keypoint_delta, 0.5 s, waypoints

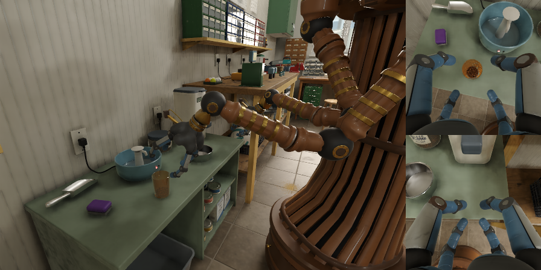R 209 408 1186, -56 77 30, 81 45 37, 48, tips 0 -34 179, 34 0 179, 0 34 179, -34 0 179. L -129 361 702, -58 80 17, -34 -43 84, 111, tips 0 65 179, 66 0 179, 0 -66 179, -66 0 179. Camera 524, 0 35 94, 100 0 0

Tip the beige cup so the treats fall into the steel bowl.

R500510500496497499503501502t500500500i500500500m500500500r500500500 L500509500502503497498499504t500500501i500500500m500500500r500500500
